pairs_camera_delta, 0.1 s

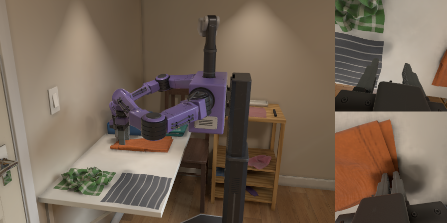R -291 165 1839, 0 95 31, -98 -6 20, 10. L -208 137 1477, 0 95 31, 21 -30 93, 51. Base. Camera 1526, 0 -95 -31

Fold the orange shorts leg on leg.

R: position x=+2 y=+2 z=+10 rotation rx=+0.1 ry=-0.1 rz=+0.1 | L: position x=+0 y=+0 z=+0 | base forward=+0 left=+0 turn_left=+0.0
